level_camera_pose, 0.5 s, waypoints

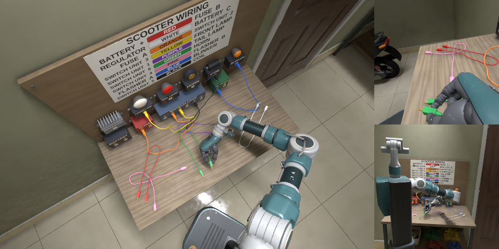R 106 1059 196, 16 70 -70, -98 2 -20, 1, tips 17 35 124, 16 57 126, 7 45 63, -10 43 56, -22 42 51. Base. Camera 1127, 0 94 34, 100 0 0
R526765299516570430402502480001t500500500i500500500m500500500r500500500l500500500 B500500500

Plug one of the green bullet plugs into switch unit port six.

R531763310474569433410508543000t503523491i505477489m500500501
